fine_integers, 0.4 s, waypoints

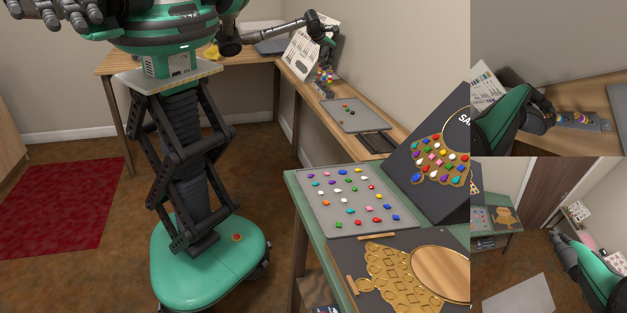R 342 -378 1263, 0 0 -100, 100 0 0, 30, tips 55 104 74, 27 143 97, 5 153 102, -18 145 97, -40 123 85. L 109 687 919, -1 0 -100, -11 -99 1, 5, tips 15 -35 124, 21 -54 126, 4 -56 125, -13 -49 122, -28 -51 110. Base. Camera 799 -507 1334, -62 57 -55, 70 72 -4
34168,-37766,126301,-22178,-22192,-22,2952,5519,10369,7439,2665,14308,9722,453,15335,10217,-1763,14468,9734,-3981,12256,8535,10947,68714,91870,31308,-1800,-208,533,1520,-3464,12423,2097,-5421,12569,430,-5572,12519,-1254,-4895,12173,-2759,-5074,10967,0,0,0

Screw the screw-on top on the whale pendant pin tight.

34218,-37675,126338,-22211,-22222,4,2874,5520,10364,7443,2673,14320,9708,452,15342,10134,-1779,14444,9775,-3989,12256,8532,10909,68783,91870,29601,-10524,-84,0,1536,-4586,12124,2044,-4820,12396,462,-5198,12348,-1254,-4888,12173,-2745,-5151,10965,1,2,4
